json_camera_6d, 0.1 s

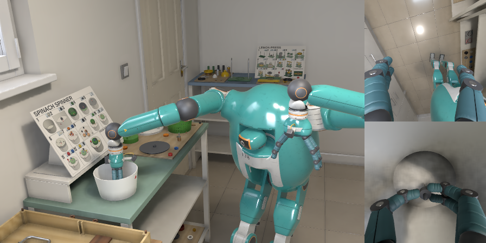R -266 263 1545, 1 95 30, 20 29 -94, 13, tips 0 -17 130, 12 12 130, -12 14 131. L 373 124 1224, 5 94 33, -80 -16 57, 126, tips 0 75 145, 12 -74 147, -12 -74 147. Base. Camera 775, -5 -94 -33
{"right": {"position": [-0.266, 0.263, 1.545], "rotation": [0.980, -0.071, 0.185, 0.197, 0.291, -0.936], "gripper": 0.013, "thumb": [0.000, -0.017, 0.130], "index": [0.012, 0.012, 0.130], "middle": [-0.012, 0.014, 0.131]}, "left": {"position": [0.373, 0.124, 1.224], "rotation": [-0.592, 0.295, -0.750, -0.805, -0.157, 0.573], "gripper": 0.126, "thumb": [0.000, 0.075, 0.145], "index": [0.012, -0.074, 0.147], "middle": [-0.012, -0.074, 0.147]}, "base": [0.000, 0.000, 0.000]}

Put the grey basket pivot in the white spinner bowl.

{"right": {"position": [-0.265, 0.271, 1.547], "rotation": [0.980, -0.071, 0.185, 0.198, 0.291, -0.936], "gripper": 0.000, "thumb": [0.000, -0.012, 0.128], "index": [0.012, 0.008, 0.128], "middle": [-0.012, 0.007, 0.126]}, "left": {"position": [0.373, 0.124, 1.224], "rotation": [-0.592, 0.296, -0.750, -0.805, -0.156, 0.573], "gripper": 0.126, "thumb": [0.000, 0.075, 0.145], "index": [0.012, -0.074, 0.147], "middle": [-0.012, -0.074, 0.147]}, "base": [0.000, 0.000, 0.000]}
